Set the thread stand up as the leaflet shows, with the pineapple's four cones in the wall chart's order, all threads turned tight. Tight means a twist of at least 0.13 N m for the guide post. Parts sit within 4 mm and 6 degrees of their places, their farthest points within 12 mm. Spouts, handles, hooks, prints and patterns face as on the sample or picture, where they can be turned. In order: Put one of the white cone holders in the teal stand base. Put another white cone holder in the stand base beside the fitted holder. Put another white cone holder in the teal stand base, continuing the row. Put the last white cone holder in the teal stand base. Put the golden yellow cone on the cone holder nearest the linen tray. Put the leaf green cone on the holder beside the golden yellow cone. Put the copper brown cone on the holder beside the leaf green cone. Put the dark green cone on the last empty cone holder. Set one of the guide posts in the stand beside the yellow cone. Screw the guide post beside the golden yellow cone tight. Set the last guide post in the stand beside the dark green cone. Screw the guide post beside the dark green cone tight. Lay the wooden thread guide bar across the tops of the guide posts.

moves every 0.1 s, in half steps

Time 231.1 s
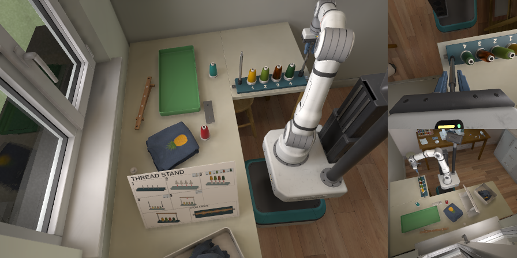C558 R616731488500600500400500495023e591643404

R500500500500388500500
R500498500500374500500
R500498500500372500500
R500500500500372500500
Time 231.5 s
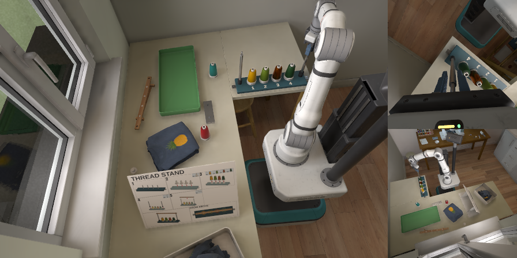C558 R616731488500600500439500421023e591643404

R500500500500372500500
R500500500500372500500
R500500500500372500500
R500500500500372500500
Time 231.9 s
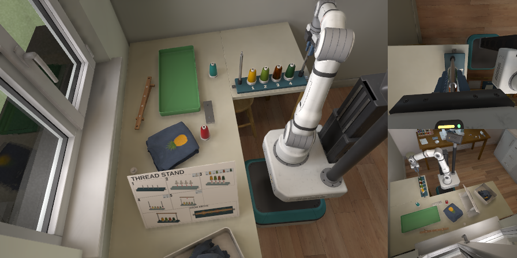C558 R616731488500600500524500403023e591643404

R498500500500374500500
R498500500500374500500
R500500500500372500500
R500500500500372498500
